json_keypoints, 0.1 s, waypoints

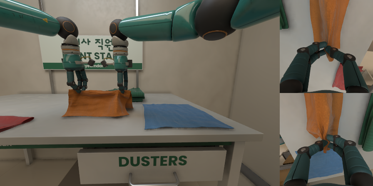R 605 78 905, 15 0 -99, 99 1 15, 0, tips 0 -4 142, 12 6 144, -12 7 145. L 599 269 908, 15 0 -99, -99 -1 -15, 0, tips 0 5 143, 12 -6 145, -12 -6 144. Base. Head 0 9. Camera 187 0 957, 99 0 -15, 0 -100 0
{"right": {"points": [586.9, 77.4, 1023.3, 594.7, 77.8, 903.2, 614.5, 77.9, 906.1], "thumb": [0.0, -3.9, 142.1], "index": [11.5, 6.0, 144.1], "middle": [-11.5, 6.7, 144.8]}, "left": {"points": [580.5, 269.3, 1026.9, 589.2, 268.7, 906.8, 608.9, 268.9, 909.9], "thumb": [0.0, 4.9, 142.6], "index": [11.5, -6.2, 144.6], "middle": [-11.5, -5.6, 144.4]}, "base": [0.0, 0.0, 0.000], "head": [-0.001, 0.150]}

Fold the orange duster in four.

{"right": {"points": [589.7, 77.3, 1046.6, 603.4, 77.7, 927.0, 623.0, 77.9, 930.9], "thumb": [0.0, 13.6, 131.5], "index": [11.5, -8.3, 137.1], "middle": [-11.5, -8.6, 137.5]}, "left": {"points": [586.3, 269.6, 1051.0, 597.6, 269.6, 931.1, 617.3, 269.7, 934.6], "thumb": [0.0, -13.1, 131.4], "index": [11.5, 9.6, 136.7], "middle": [-11.5, 10.2, 136.4]}, "base": [0.3, 0.6, 0.000], "head": [-0.003, 0.150]}
